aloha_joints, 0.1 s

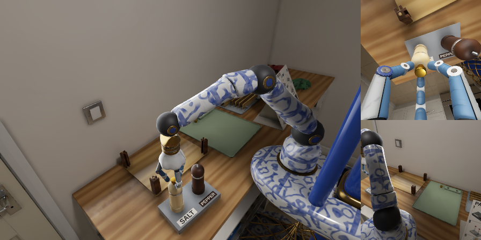R joints -48 38 18 74 -12 70 -150, 346 467 204, 1 0 -100, -81 -59 -1, 33, tips 0 -25 146, 21 13 147, -22 12 147. Torso joints 574. Base. Camera -47 794 812, 59 -58 -56, -72 -69 -6
[-0.831, 0.656, 0.318, 1.287, -0.216, 1.224, -2.614, 0.24, 0.000, -0.025, 0.146, 0.021, 0.013, 0.147, -0.022, 0.012, 0.147, 0.574, 0.000, 0.000, 0.000]

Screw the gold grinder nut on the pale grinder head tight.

[-0.833, 0.655, 0.317, 1.290, -0.214, 1.222, -2.607, 0.23, 0.000, -0.024, 0.147, 0.020, 0.012, 0.147, -0.020, 0.012, 0.147, 0.574, 0.000, 0.000, 0.000]
